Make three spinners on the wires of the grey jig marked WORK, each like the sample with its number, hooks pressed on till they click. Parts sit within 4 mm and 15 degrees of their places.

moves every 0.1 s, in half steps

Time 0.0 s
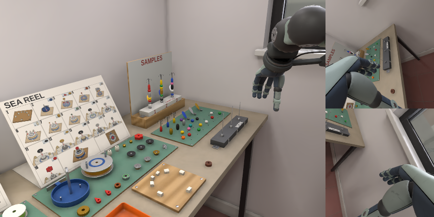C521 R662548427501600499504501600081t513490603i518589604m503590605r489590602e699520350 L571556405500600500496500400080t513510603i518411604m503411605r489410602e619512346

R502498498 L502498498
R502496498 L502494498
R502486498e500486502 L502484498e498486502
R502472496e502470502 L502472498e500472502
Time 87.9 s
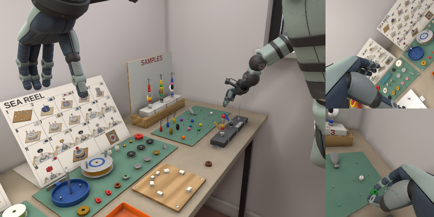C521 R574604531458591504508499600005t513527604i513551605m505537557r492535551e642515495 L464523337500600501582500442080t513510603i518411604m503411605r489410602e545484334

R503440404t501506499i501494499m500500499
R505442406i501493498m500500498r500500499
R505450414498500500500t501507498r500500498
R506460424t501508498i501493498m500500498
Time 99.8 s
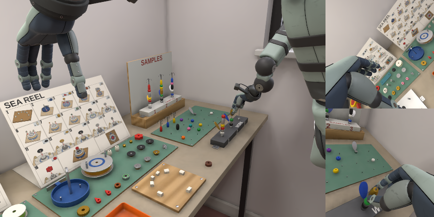C521 R576604501458591504508500600004t512526605i513549606m506538554r492535549e627506488 L464523337500600501582500442080t513510603i518411604m503411605r489410602e545484334

R502524500t502509497i501492497r499501499
R502510500
hold
hold
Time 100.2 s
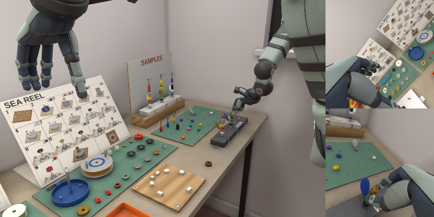C521 R576607501458591504508500600005t513526605i513549606m506538554r491536548e625509489 L464523337500600501582500442080t513510603i518411604m503411605r489410602e545484334

hold
R502502500t501505499i501496499
Rt499500500i500499500
R502502500t500499500i500501500
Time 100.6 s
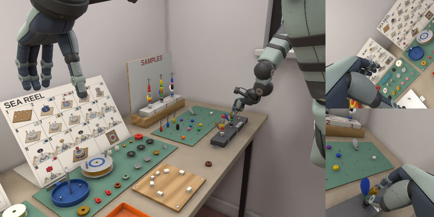C521 R576607501458591504508500600006t513525605i513550606m506538554r491536548e625509489 L464523337500600501582500442080t513510603i518411604m503411605r489410602e545484334

R502498500t500499500
R502484500i500501500
R498470500t501499500i500501500
R484460505t500495500i499505500
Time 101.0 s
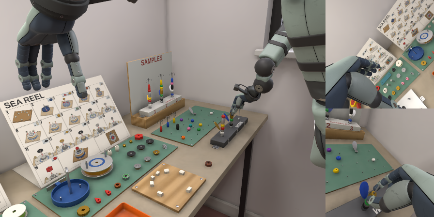C521 R575603502458591504508500600008t513524605i513551606m506538554r491536548e627507488 L464523337500600501582500442080t513510603i518411604m503411605r489410602e545484334

R467456514t500494500i499508500m500499504r500499504
R443472525t499496500m500500504r501498505
R426498534t500499500r501498506
R414526539m500501503
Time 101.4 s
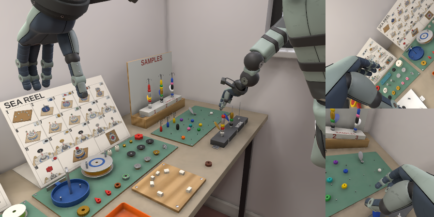C521 R561599508458591504508500600016t513520605i512558606m506537558r492534553e623505486 L464523337500600501582500442080t513510603i518411604m503411605r489410602e545484334

R414546539r500500503
R424562534
R439570529m499500502
R461570518
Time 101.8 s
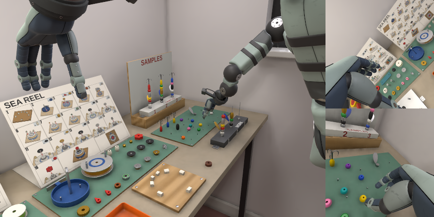C521 R545613515458591503508500600016t513520605i512559606m505538560r492534555e608517486 L463523337500600501582500442080t513510603i518411604m503411605r489410602e545484334

R481564511
R494548504
R500532500i500499499m500499501
R504514500
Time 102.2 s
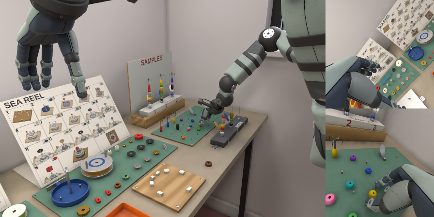C521 R544623516458591503508500600015t513520605i512558606m505537562r492534555e602525486 L464523337500600501582500442080t513510603i518411604m503411605r489410602e545484334

hold
hold
R502500500
Rt500503499i500499500
R502506500t500506499i500496500
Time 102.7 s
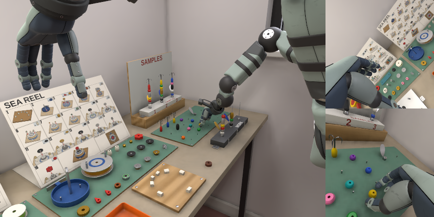C521 R544623516458591504508500600013t513521604i513557605m505537562r492534555e602526486 L464523337500600501582500442080t513510603i518411604m503411605r489410602e545484334

R502510500t500506500
Ri500496500
Rt499503500i500496500
Rt499504500i500496500
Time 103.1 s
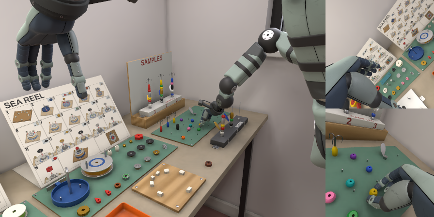C521 R544624516458591503508500600007t513525605i513553605m505536562r492534555e602527486 L464523337500600501582500442080t513510603i518411604m503411605r489410602e545484334

Rt499505500i500496500
Rt499501500i500499500
Rt500505498i501495498r500500499
Rt500507497i501493497m500500497r500500497
